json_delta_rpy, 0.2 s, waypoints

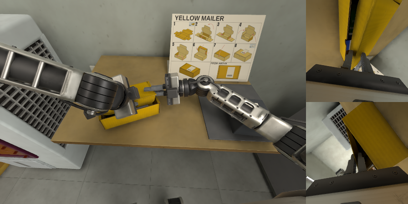R 460 -23 97, 15 97 -18, -38 -11 -92, 8. L 412 31 111, 58 -22 -78, 81 21 54, 25. Base. Head -6 50. Camera 116 -8 443, 64 -7 -77, -11 -99 0

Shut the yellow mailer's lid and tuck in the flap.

{"right": {"position": {"x": 0.0, "y": -0.9, "z": 2.1}, "rotation": {"roll": 0.5, "pitch": 1.2, "yaw": 0.1}, "grip": 0.04}, "left": {"position": {"x": 8.1, "y": 3.9, "z": -6.3}, "rotation": {"roll": -0.3, "pitch": 6.5, "yaw": 0.2}, "grip": 0.21}, "head": {"pan": -0.1, "tilt": 0.0}}
